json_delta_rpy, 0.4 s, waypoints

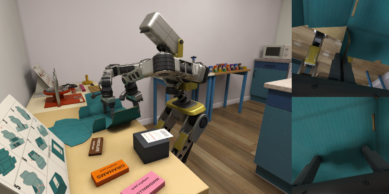R 431 -147 15, 1 0 -100, 8 -100 0, 92. L 302 -6 56, -25 -2 -97, 8 -100 0, 3. Base. Camera 783 815 432, -53 -80 -29, -83 56 -2

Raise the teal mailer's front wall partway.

{"right": {"position": {"x": -0.7, "y": -1.4, "z": -9.9}, "rotation": {"roll": 0.0, "pitch": 0.3, "yaw": 0.3}}, "left": {"position": {"x": 48.2, "y": -0.1, "z": 17.7}, "rotation": {"roll": -0.5, "pitch": 7.6, "yaw": 0.0}, "grip": 0.05}, "base": {"forward": -0.1, "left": 0.0, "turn_left": 0.0}}
